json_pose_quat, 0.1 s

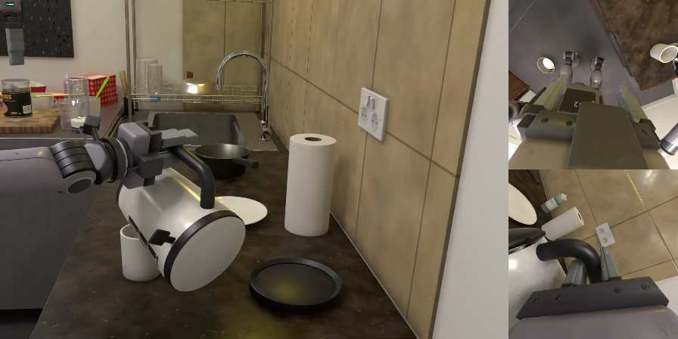R 389 -556 296, 99 -12 -1, -2 -25 97, 27. L 336 -67 404, 0 0 -100, 0 -100 0, 94. Camera -211 -1156 528, 76 57 -31, 61 -79 4
{"right": {"position": [0.389, -0.556, 0.296], "rotation": [0.464, 0.588, 0.399, 0.530], "gripper": 0.027}, "left": {"position": [0.336, -0.067, 0.404], "rotation": [0.000, -1.000, 0.000, 0.000], "gripper": 0.094}}

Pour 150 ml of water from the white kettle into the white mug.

{"right": {"position": [0.390, -0.543, 0.304], "rotation": [0.484, 0.572, 0.421, 0.510], "gripper": 0.001}, "left": {"position": [0.335, -0.066, 0.404], "rotation": [0.000, -1.000, -0.001, 0.000]}}
